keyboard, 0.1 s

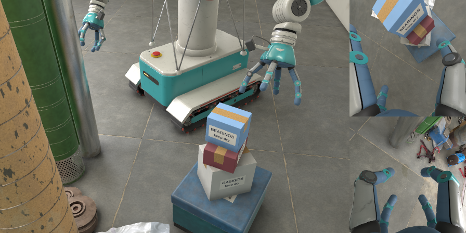R -340 534 1134, -22 75 -63, -95 -1 31, 66, tips 0 -40 123, 39 0 123, 0 40 123, -40 0 123. L 240 445 662, -21 84 -49, -87 6 49, 125, tips 0 70 123, 96 0 108, 0 -69 123, -96 0 108. Camera 840, 0 61 79, 100 0 0

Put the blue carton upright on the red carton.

L> d16 f3 x1
